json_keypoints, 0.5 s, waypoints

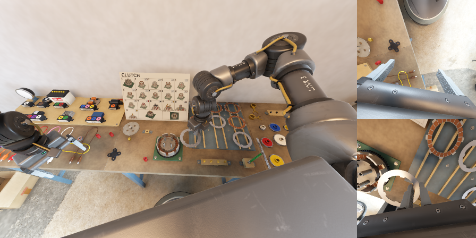R 422 -204 108, 1 -1 -100, 36 -93 1, 16. L 386 344 192, 0 0 -100, -68 74 0, 110. Base. Head -15 51. Camera 123 -20 639, 60 -16 -78, -26 -96 0
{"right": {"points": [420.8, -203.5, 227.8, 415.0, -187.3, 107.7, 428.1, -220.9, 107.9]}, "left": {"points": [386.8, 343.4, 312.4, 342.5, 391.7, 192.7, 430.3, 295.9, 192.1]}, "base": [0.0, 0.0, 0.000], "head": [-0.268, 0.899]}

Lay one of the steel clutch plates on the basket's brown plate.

{"right": {"points": [408.5, -91.0, 236.8, 412.5, -78.6, 116.8, 404.9, -104.7, 116.9]}, "left": {"points": [386.7, 343.4, 312.3, 342.3, 391.6, 192.6, 430.1, 295.7, 192.0]}, "base": [-0.1, 0.0, 0.000]}
